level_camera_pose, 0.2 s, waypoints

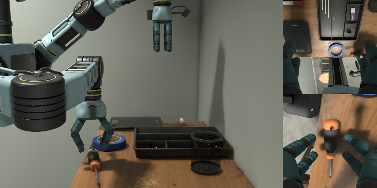R -142 292 839, 0 100 0, 97 0 24, 47, tips 19 -32 131, 19 31 131, -19 32 131, -19 -32 131. L 69 20 1035, 0 100 0, 0 0 -100, 112, tips 19 66 131, 19 -66 131, -19 -66 131, -19 66 131. Camera 1250, 0 17 99, 100 1 0
R465573460500600500597500524047t500500500i500500500m500500500r500500500 L517505509500600500500500400112t500500500i500500500m500500500r500500500

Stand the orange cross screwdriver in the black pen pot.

R465577460500600500597500523046m500499499
